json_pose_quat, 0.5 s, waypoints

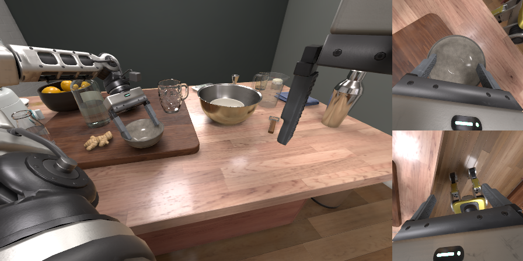R 278 29 261, 0 0 -100, 0 -100 0, 110. L 287 474 86, 6 -59 -81, -99 -12 0, 95. Camera 104 62 359, 60 58 -56, 70 -72 0
{"right": {"position": [0.278, 0.029, 0.261], "rotation": [0.000, 1.000, 0.000, 0.000], "gripper": 0.110}, "left": {"position": [0.287, 0.474, 0.086], "rotation": [0.208, 0.710, -0.632, 0.230], "gripper": 0.095}}

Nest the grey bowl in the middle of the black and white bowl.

{"left": {"position": [0.289, 0.468, 0.125], "rotation": [0.203, 0.726, -0.614, 0.234], "gripper": 0.098}}
